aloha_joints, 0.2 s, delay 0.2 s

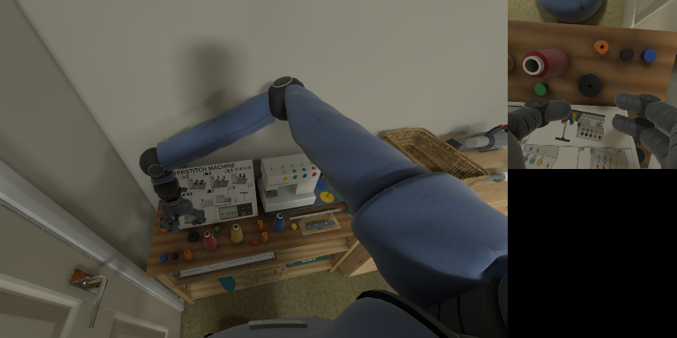R joints 87 3 -109 102 -71 -7 100, 591 176 132, 0 1 -100, 2 100 1, 51, tips 0 -37 160, 15 36 162, -15 36 162. Torso joints 822. Base. Camera 137 -20 880, 68 -15 -71, -22 -98 0
[1.525, 0.052, -1.905, 1.776, -1.238, -0.117, 1.737, 0.33, 0.000, -0.037, 0.160, 0.015, 0.036, 0.162, -0.015, 0.036, 0.162, 0.822, 0.000, 0.000, 0.000]

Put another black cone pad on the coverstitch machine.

[1.496, 0.049, -1.935, 1.746, -1.209, -0.140, 1.710, 0.34, 0.000, -0.037, 0.160, 0.015, 0.037, 0.162, -0.015, 0.036, 0.162, 0.823, 0.000, 0.000, 0.000]
